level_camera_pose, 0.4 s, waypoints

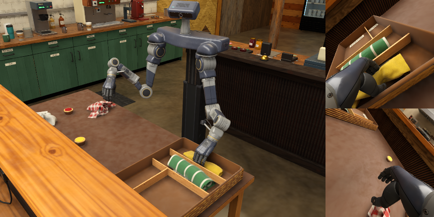R -341 816 1819, 0 100 0, -19 0 -98, 57, tips 15 11 124, 21 83 125, 4 83 125, -12 83 121, -27 86 109. L 205 942 1276, -4 100 8, 77 -3 64, 30, tips 15 -24 124, 21 -72 125, 4 -66 124, -12 -73 121, -27 -74 109. Base. Camera 964, 0 44 90, 100 0 0
R415704705500600500481500402057t500500500i500500500m500500500r500500500l500500500 L551735569496600508577497564030t500500500i500500500m500500500r500500500l500500500 B500500500

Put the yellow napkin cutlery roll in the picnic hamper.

Rr500501500l500499500 L550735568496600507577498564043t500504500i500498501m500483502l499500500
